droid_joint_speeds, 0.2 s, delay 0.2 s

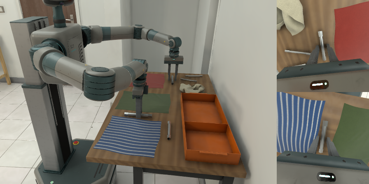R joints 92 41 -100 121 86 -82 81, 505 -174 20, -1 0 -100, 0 100 0, 34. L joints 86 44 -91 86 -93 86 -48, 677 319 18, 0 0 -100, -100 -2 0, 34. Torso joints 633. Base. Camera 639 -1117 625, -13 88 -45, 99 14 -1

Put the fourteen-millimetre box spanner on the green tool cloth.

[-0.02, -0.01, -0.01, 0.00, -0.02, 0.01, 0.00, 0.73, -0.01, -0.01, 0.00, -0.02, -0.01, -0.01, -0.01, 0.74, 0.000, 0.000, 0.000, 0.00]
